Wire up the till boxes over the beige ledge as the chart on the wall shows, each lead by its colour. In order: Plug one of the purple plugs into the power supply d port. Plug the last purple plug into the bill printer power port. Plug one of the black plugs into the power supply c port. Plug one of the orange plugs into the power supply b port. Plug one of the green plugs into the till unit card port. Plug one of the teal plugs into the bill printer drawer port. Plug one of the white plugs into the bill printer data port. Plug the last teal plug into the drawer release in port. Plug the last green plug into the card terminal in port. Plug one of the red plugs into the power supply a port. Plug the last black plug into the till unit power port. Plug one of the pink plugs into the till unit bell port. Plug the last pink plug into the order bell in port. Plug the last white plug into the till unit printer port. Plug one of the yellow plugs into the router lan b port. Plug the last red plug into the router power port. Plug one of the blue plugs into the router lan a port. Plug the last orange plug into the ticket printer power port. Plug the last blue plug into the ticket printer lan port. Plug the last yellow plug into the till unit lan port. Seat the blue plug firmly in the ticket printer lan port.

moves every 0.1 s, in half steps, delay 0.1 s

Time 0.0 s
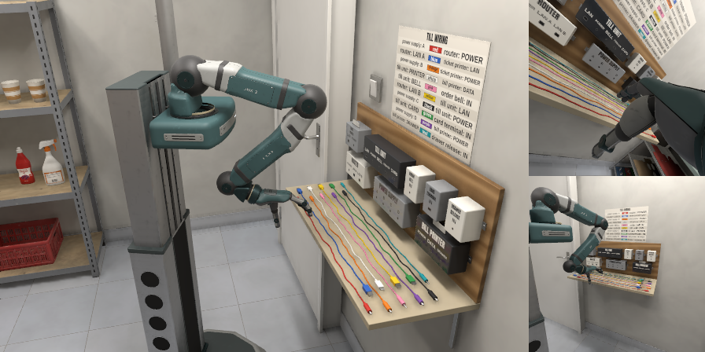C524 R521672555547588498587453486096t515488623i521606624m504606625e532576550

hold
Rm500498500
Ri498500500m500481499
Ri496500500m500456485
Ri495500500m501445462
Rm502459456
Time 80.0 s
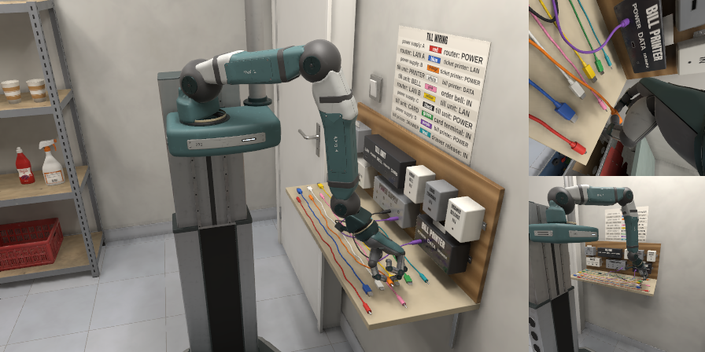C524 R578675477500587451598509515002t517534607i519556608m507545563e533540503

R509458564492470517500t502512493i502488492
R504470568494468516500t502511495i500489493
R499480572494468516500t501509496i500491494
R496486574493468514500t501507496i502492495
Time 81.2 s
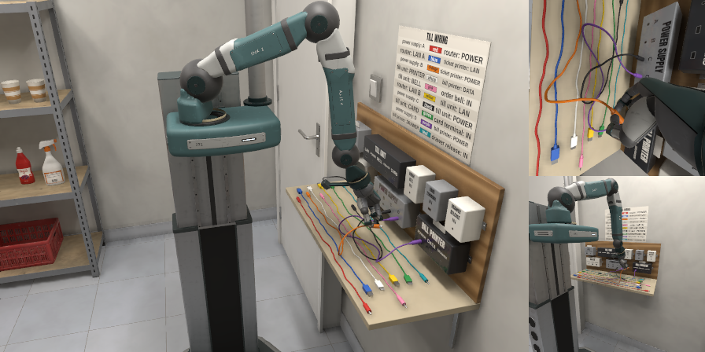C524 R577663522515579441558542570001t517535606i519556608m507545563e536521532

R492494571493466510500
R492496571493466510500
R494496570493468510500
R496498570493468510500
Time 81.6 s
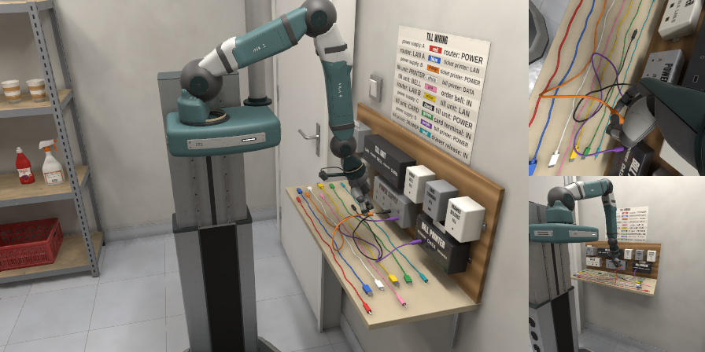C524 R576661537525577441535549580001t517535606i519556608m507545563e536519543

R498502569493466510500
R501508567493466510500
R504516568492466508500i501492495
R509526566492468508500t501509496i501490494
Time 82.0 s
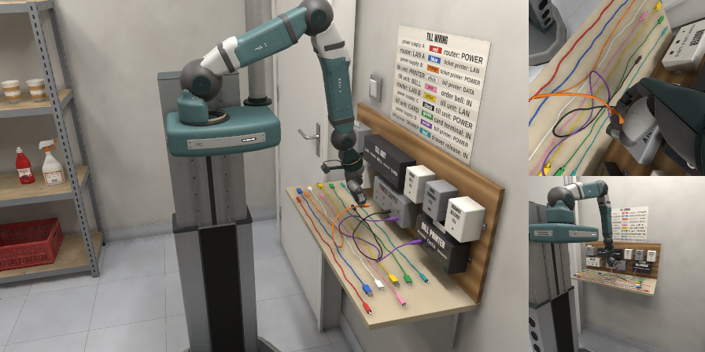C524 R576662552534576444511556582001t517535606i519556608m507545563e535520553

R518536564493468510500t501511495i502489493
R528540562493470510500t502513493i503488492
R537540558494472507500t502514493i503486491
R540526541495482504500t502516492i503485490
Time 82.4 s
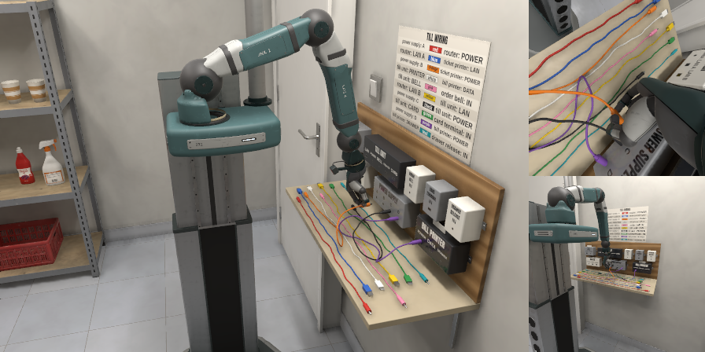C524 R582671567542575450486560578001t518534606i519556608m507545563e538531564

R539510524
R525502511500498500500
hold
Rt501513493i502486491
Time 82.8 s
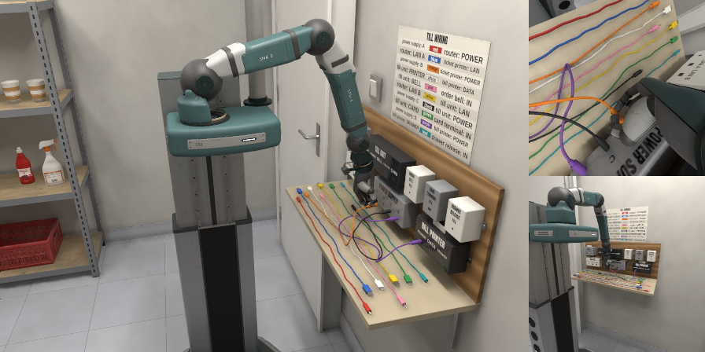C524 R588673570543575450482561577001t518535607i519556608m507545563e538534565

R500498500t501509495i501490493
Rt501506497i501492495
hold
hold
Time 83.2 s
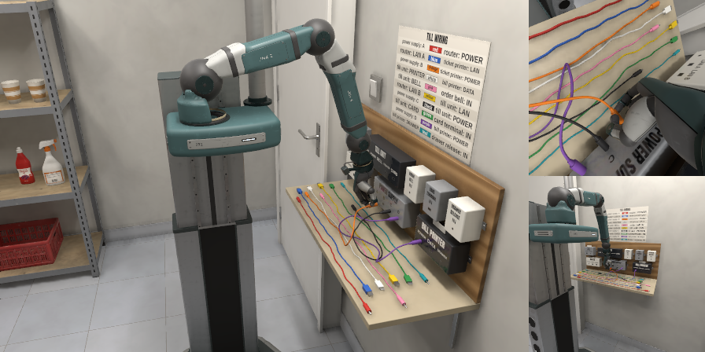C524 R588673570543575450483561577001t517535607i519556608m507545563e538534565

hold
hold
R501500502
hold
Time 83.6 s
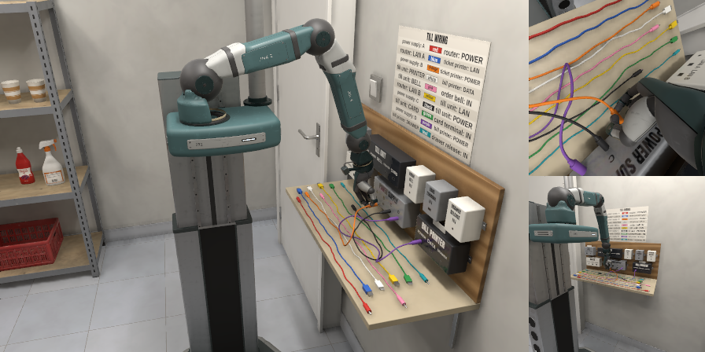C524 R588673570543575450483561577001t518535607i519556608m507545563e538534565

hold
hold
hold
hold
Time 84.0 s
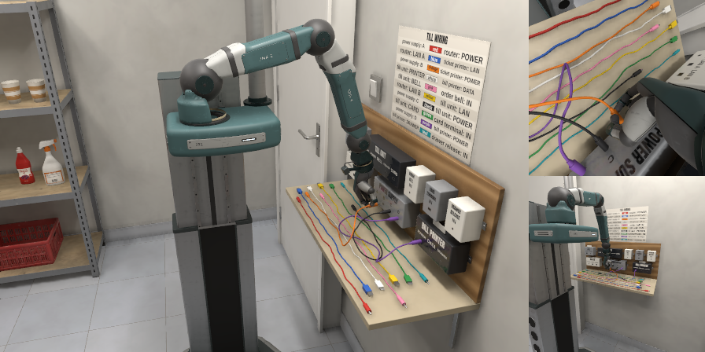C524 R588673570543575450483561577001t518535607i519556608m507545563e538534565

hold
R507500501500502500500
R514502502
R514502502
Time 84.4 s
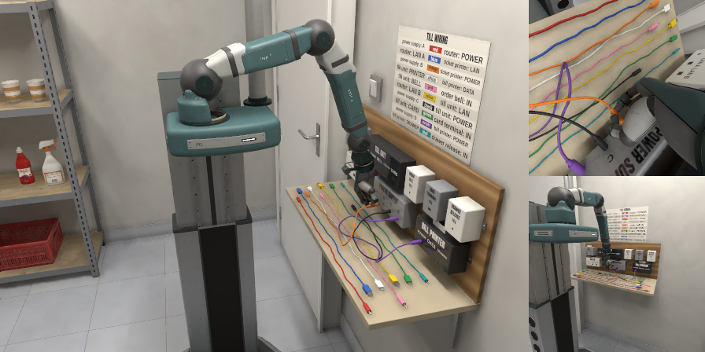C524 R590673570543575450483561578001t518535607i519556608m507545563e539535565

R510502502
R507500501
R507500501
R507498501
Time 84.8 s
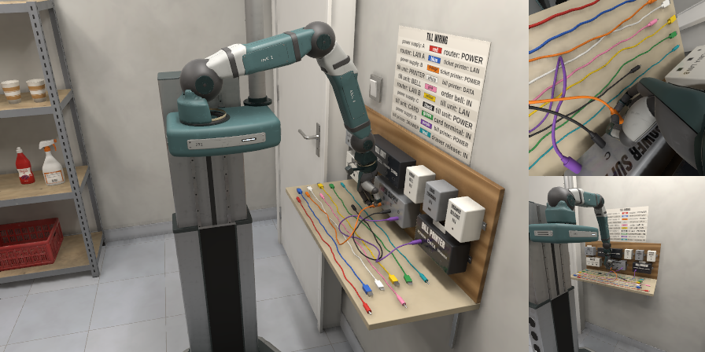C524 R591673571543575450483561578001t518534607i519556608m507545563e539536565

R506498504
Rt500508496i501491494
R505498502t500510495i502490493
Rt500512494i502488492
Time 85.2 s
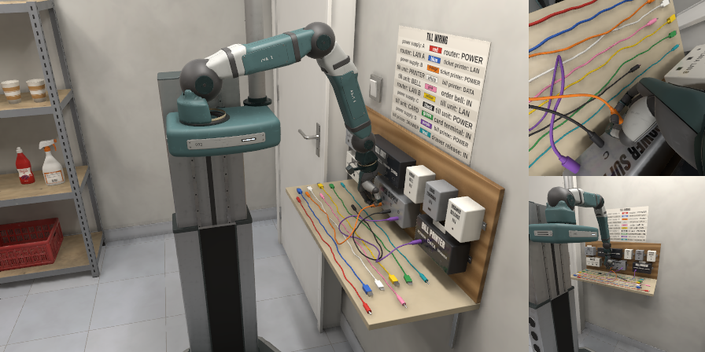C524 R592673571543575450483561578001t518534607i519556608m507545563e539536565

Rt500513493i502487491
Rt500515492i499487491
R501500502t501516492
Rt502520488i503482487
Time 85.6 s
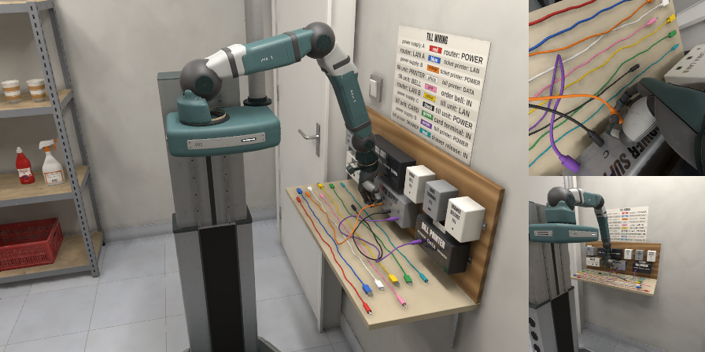C524 R592673571543575450483561578001t518534607i519556608m507545563e539536565

R504498500t502521487i504481486
R507498501i504481485
R510498502
R512496503
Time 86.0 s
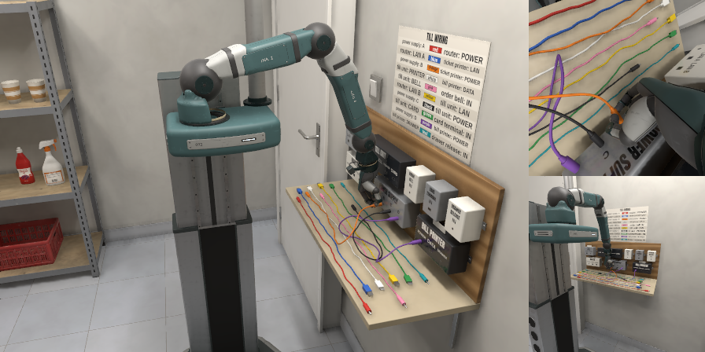C524 R592673571543575450483561577000t519535607i519556608m507545563e539537565

R514496502
R515496504
R518496505
R519496504
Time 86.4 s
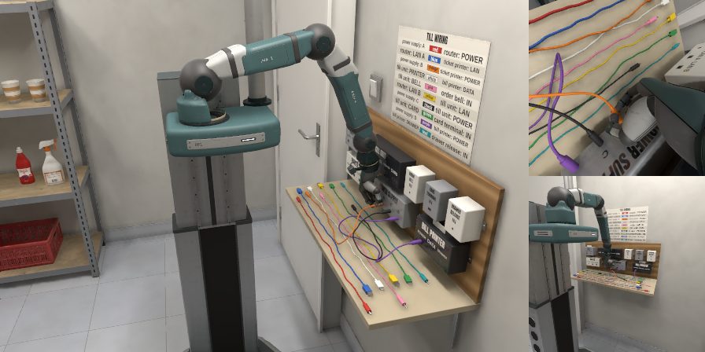C524 R593673571542576450483561577000t520536606i519556608m507545563e539537565

R519496504
R522494505
R524494505
R527494506
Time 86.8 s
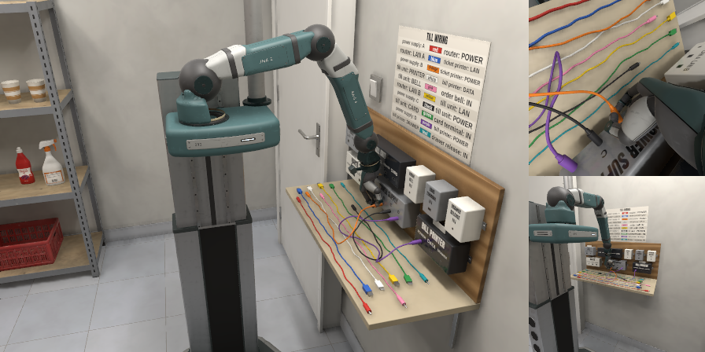C524 R594673571542576450482561577000t521536606i519556608m507545563e539538565

R527494506
R527494506
R527494506
hold
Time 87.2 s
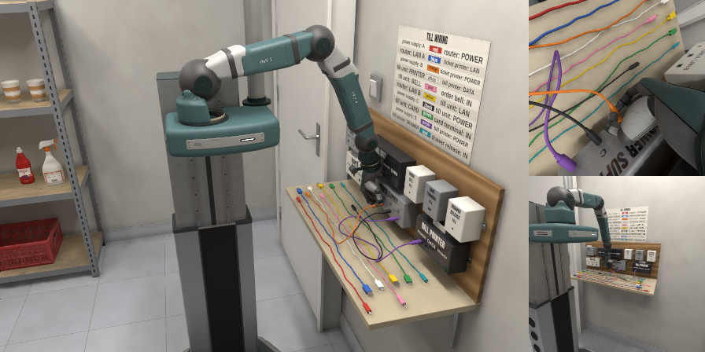C524 R594673571542576450482561577000t522536605i519556608m507545563e540539565

hold
hold
R512496503t499510495i502489494
R503498501500500500500t499500500i500499500
R501500502t500498500i500502500
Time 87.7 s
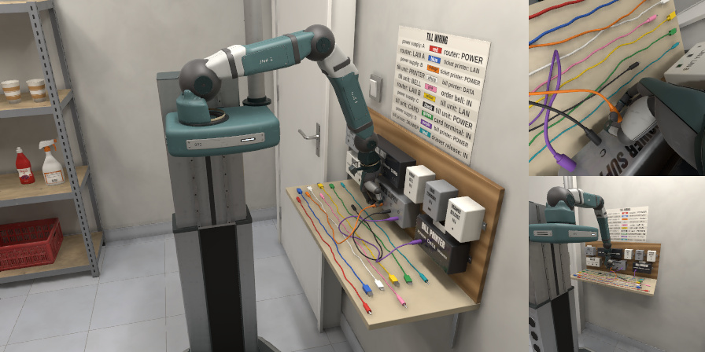C524 R594673571543575450483561577000t523536606i519556608m507545563e539538565

Rt500496500i499504500
Rt500496501i499504500
R499502498
R491500495t500498500
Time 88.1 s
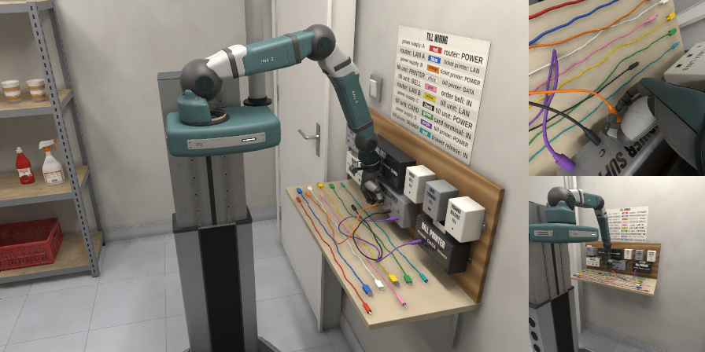C524 R594673572542576450482561577006t523531606i518560608m507545563e539538565

R482498493t500500499
R478496490501502497500t499501499i500502499m500499502
R481496491t497502500m500499506
R489498494t496501501
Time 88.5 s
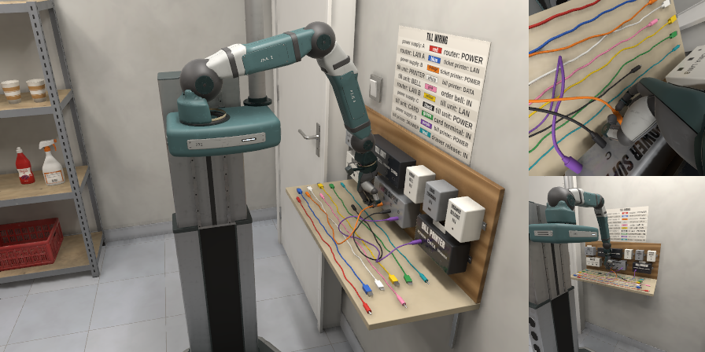C524 R591673570543575450484561578007t522531606i518562608m507544564e539536565

R495500498i500501500m500500506
Rt498500500m500500506
hold
Rt499505500i500496501m500500503
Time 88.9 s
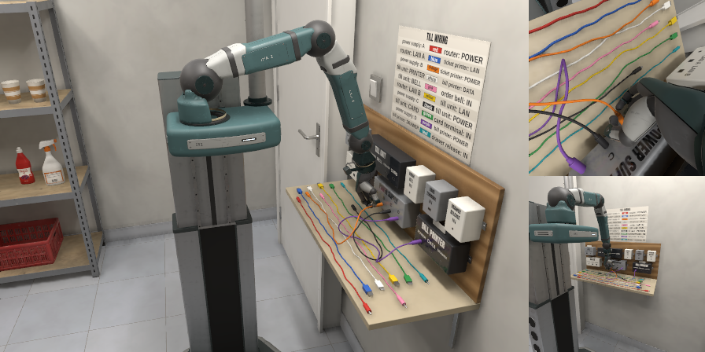C524 R590673570543575450484561578007t518532606i518563607m507544572e539535565

R500500500
R503500501i500495500
Ri501494500
Ri501495500
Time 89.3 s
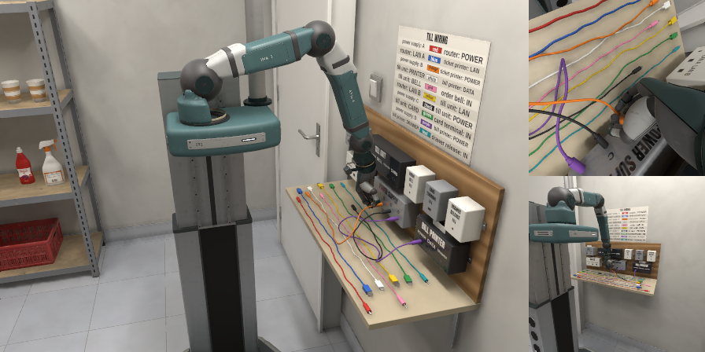C524 R590673570543575450484561578000t518536607i518558608m507544574e539535565

Rt500498499i500498499
Rt501503496i501496496m500500498
Rt501508494i501492494m500500497
Rt501510494i502491494m500500497
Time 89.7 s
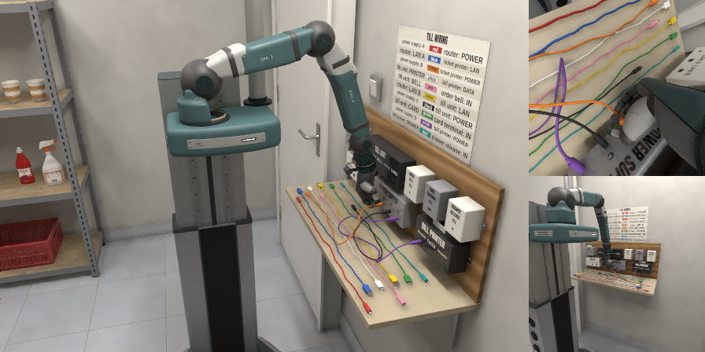C524 R590673570543575450484561578000t518535605i519555607m507544573e539535565

Rt501510496i502490495m500500497
Rm500500497
R503498501t501508497i501492496m500500497
R505500502t500505498i500494497m500500497
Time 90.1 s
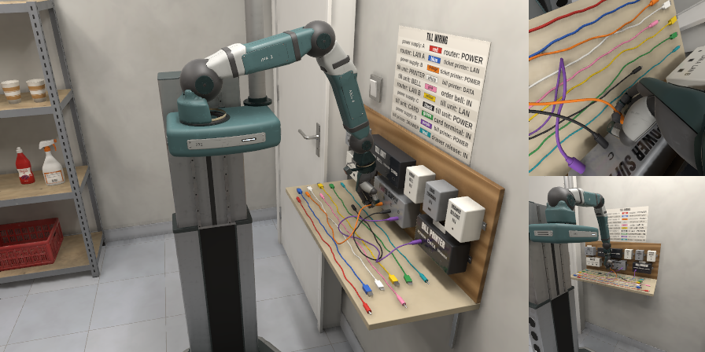C524 R590673570543575450484561578000t518537605i520554607m507544569e539535565

R509500500t500506498i501494497m500500497
R512498501t501508497i502492496m500500497
R515498504t501509496i502491495m500500497
R515498504t501511495i501489494m500501498
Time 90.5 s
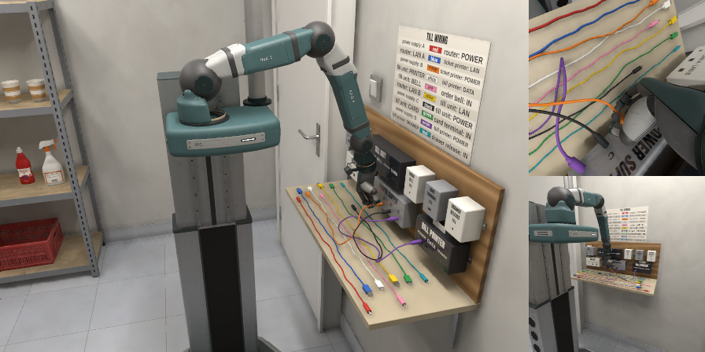C524 R590673570542575450483561578000t519538605i521554607m507544565e539536564

R517498503t500512494i500488493m500501498
R519498504t500514493i501487491
R521498504
R524498505
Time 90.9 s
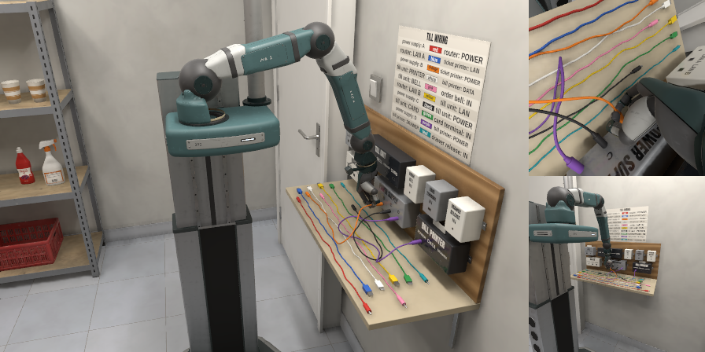C524 R591673570543575450483561577000t519538604i519554607m507545563e539536565

R523498503
R524496505
hold
hold
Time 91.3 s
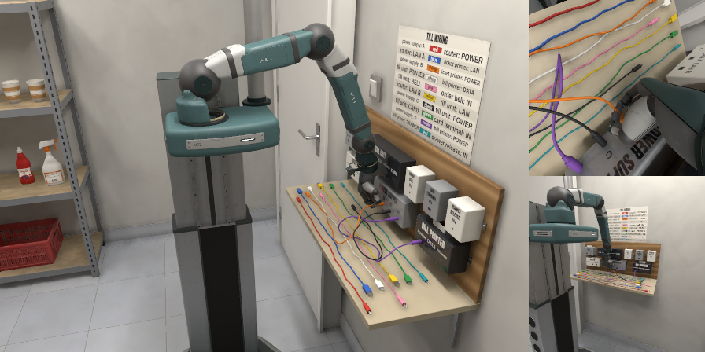C524 R592674570542575450483561577000t520538604i519553607m507545563e539537565

R515496504t500512494i503488493
R507496501500500500500t499510496i502490495
R500498500t499508496i502491495
R495500498t500508497i502491496
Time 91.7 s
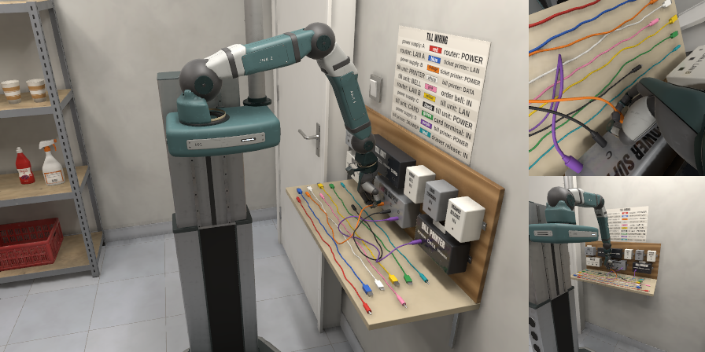C524 R591673570543575450482561577000t519538605i519554607m507545563e539537565

R495500498t500507497i502492495
Rt500506498i500493496
hold
R496500500t500507497i500492495
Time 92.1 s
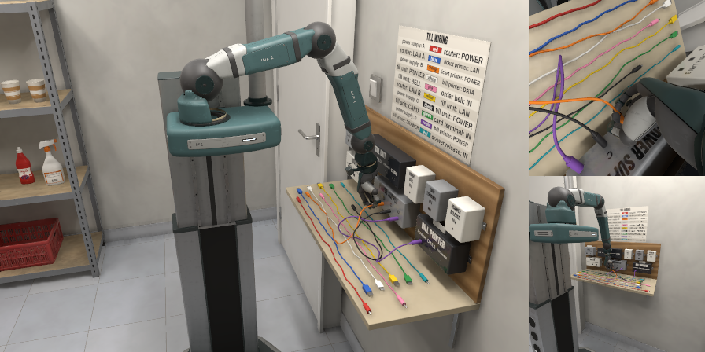C524 R591673570543575450483561577000t518538605i519554608m507545563e539536565

Rt500504498i501495497
Rt501505498i501494496
Rt501504499i501496497m500500501
Rt501498501i500502498m500499505
Rt500492501i499510499m499499510
Rt500491502i499512500m499500506
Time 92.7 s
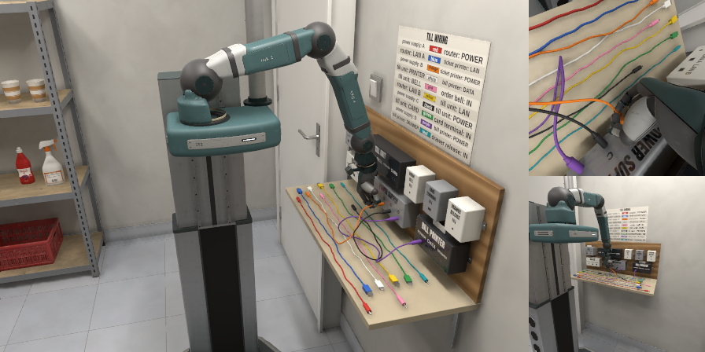C524 R591673570542576450483561577000t518536606i519556607m507544566e539536565

Rt500491502m500500503
Rt500496500m500500502
Rm500500504
hold
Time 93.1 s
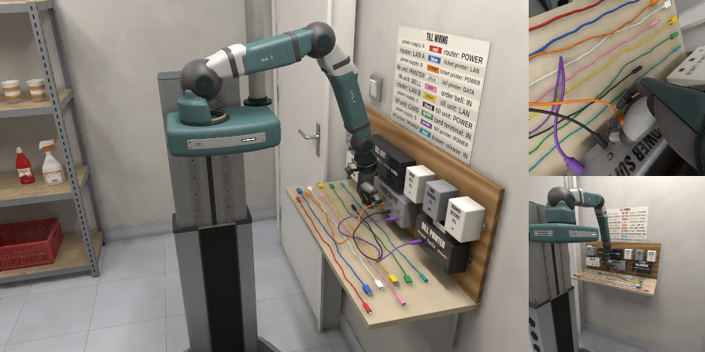C524 R591674570542575450483561577013t518527607i518567608m506544572e539536565

Rm500500502
hold
R495492504
R487478515500496500500
R480470520502502499500
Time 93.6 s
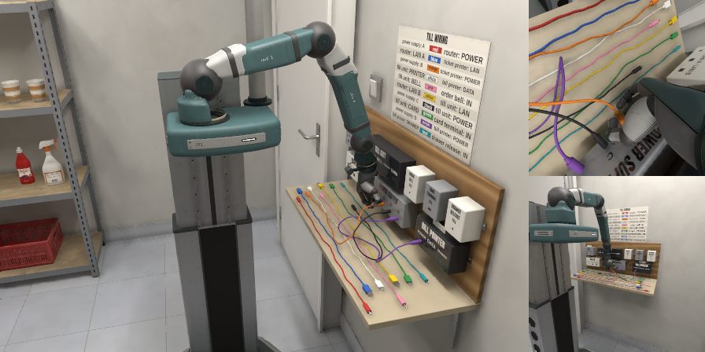C524 R590673570542576450483561577013t518527607i518567608m506544574e539536565

R476472515505514498500
R470478507509526496500
R464484498511530495500
R458486494511532495500
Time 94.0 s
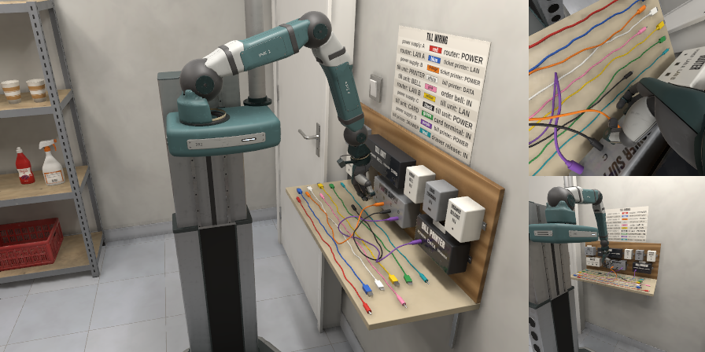C524 R585667573539577449491558581013t518527607i518567608m506544574e536529566

R456488493512532497500
R456488493514532496500
R455488492514532496500
R453486492514532496500
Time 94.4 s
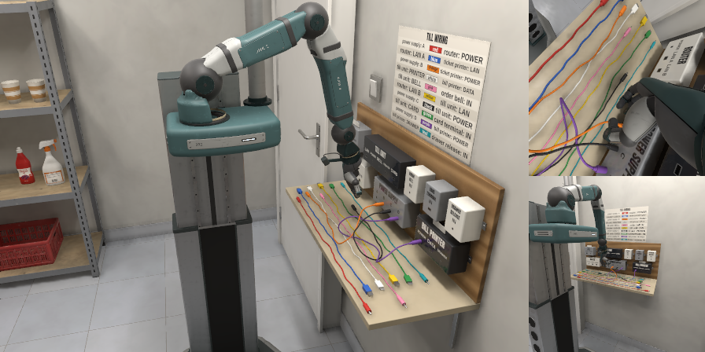C524 R575665572529580448513550585013t518527607i518567608m506544574e534523566

R453486492514532496500
R453488492514530496500
R455486492514530496500
R453486492514532498500
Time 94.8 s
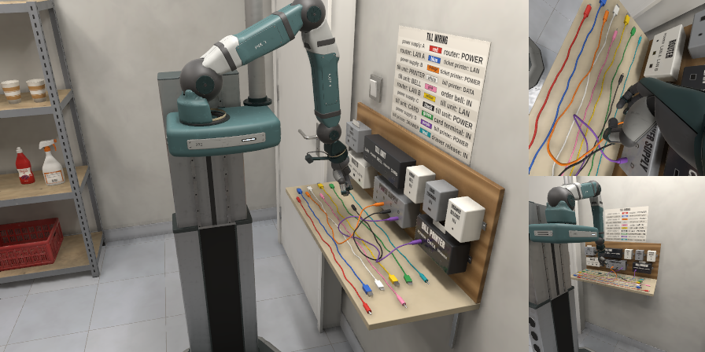C524 R565662570520585451534541585013t518527607i518567608m506544574e532518565

R455488492516532497500
R455488492516530497500
R456488493516530497500
R457488493516530497500
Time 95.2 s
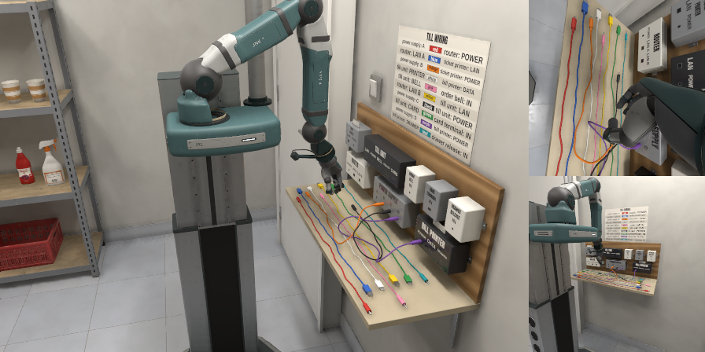C524 R555659569511590458555530578013t518527607i518567608m506544574e530514565

R457488493516530497500
R463490495517530499500
R472494495517528499500
R483496497513522499500
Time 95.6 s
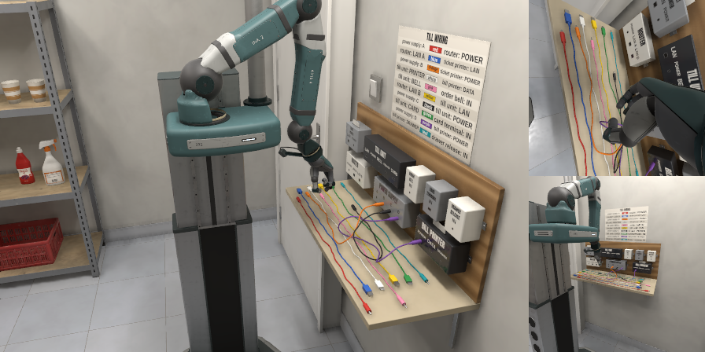C524 R546657568504595468572520567013t518527607i518567608m506544574e529512564

hold
R499500498502502499500
hold
hold
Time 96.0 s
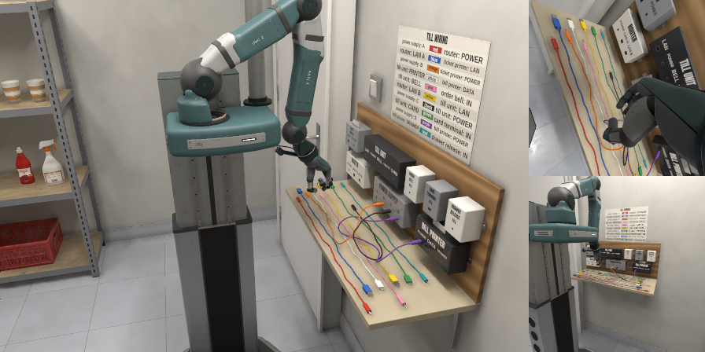C524 R543657568502596473578515560013t518527607i518567608m506544574e529513564

Rt500499501i499501502
Rt500494509i498509511
Rt500481517i497523517
Rt499469516i498531513
Rt498469507i500524504
